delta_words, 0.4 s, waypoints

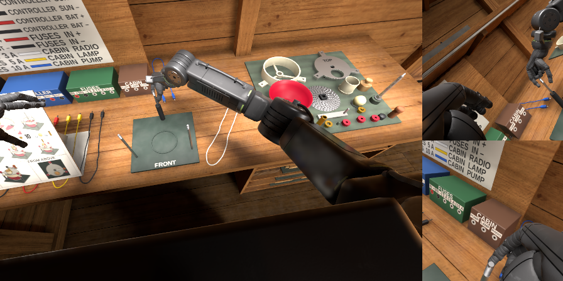R -194 479 457, -36 92 -17, -44 0 90, 21, tips 13 16 104, 13 63 106, 5 37 62, -8 34 56, -18 33 50. L -410 343 241, 16 91 39, -33 42 -84, 81, tips 13 10 103, 18 -89 104, 3 -90 105, -11 -90 102, -24 -88 86. Base. Camera 1444, 0 87 50, 100 0 0

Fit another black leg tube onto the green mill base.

R right 154 up 3 away 19 tipaway 0 close 1t500500500m500500500r500500499l500500500 L right 1 tipaway 0
